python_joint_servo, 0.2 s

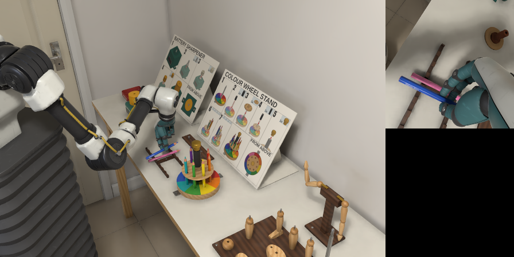R joints 10 22 95 34 -94 -41, 401 -337 863, -28 -25 -93, 65 67 -37, 7, tips 15 35 124, 24 57 125, 7 57 125, -10 40 64, -21 39 57. Torso joints 451. Base. Camera -662 -943 1746, 76 35 -55, 38 -92 -5
arm.servo_j([0.171, 0.383, 1.664, 0.589, -1.646, -0.719])
arm.gripper.move(0.007)
arm.move_thumb(0.015, 0.035, 0.124)
arm.move_index(0.024, 0.057, 0.125)
arm.move_middle(0.007, 0.057, 0.125)
arm.move_ring(-0.010, 0.040, 0.064)
arm.move_little(-0.021, 0.039, 0.057)
torso.move(0.451)
base.move(0.000, 0.000, 0.000)

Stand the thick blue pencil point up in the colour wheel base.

arm.servo_j([0.011, 0.441, 1.889, 0.487, -1.604, -0.648])
arm.gripper.move(0.000)
arm.move_thumb(0.015, 0.038, 0.124)
arm.move_index(0.024, 0.056, 0.125)
arm.move_middle(0.006, 0.055, 0.125)
arm.move_little(-0.021, 0.039, 0.058)
